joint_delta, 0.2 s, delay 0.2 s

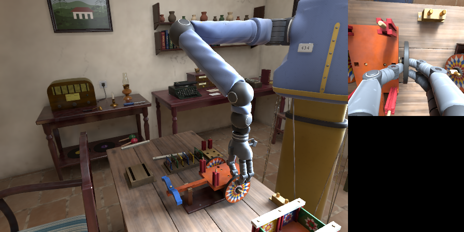R joints 94 27 -123 108 -57 -7 102, 673 -100 130, 1 3 -100, 40 92 4, 6, tips 0 -15 176, 15 13 178, -15 13 178. Torso joints 926. Base. Camera 1353 223 676, -66 -67 -34, -70 71 -4

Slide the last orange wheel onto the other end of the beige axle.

R501503498504496498500494t500513495i500487495m500489496 B500500500
